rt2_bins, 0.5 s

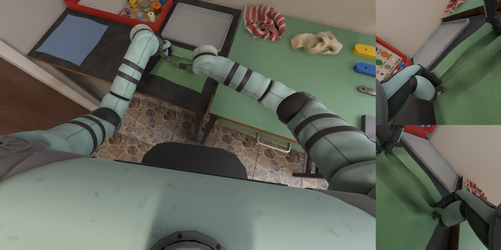R 524 -1 11, 1 0 -100, 98 -21 1, 4, tips 15 38 100, 18 50 104, 3 60 104. L 573 173 13, 1 -1 -100, -98 21 -1, 0, tips 13 -40 101, 18 -48 105, 4 -56 104. Base. Head 8 66. Camera 108 8 548, 29 6 -95, 14 -99 -2

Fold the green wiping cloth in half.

0 127 128 127 128 128 128 255 128 130 127 128 127 128 128 126 128 127 128 129 128 128 128 255 129 126 128 128 128 128 128 129 128 128 128 128 128 128
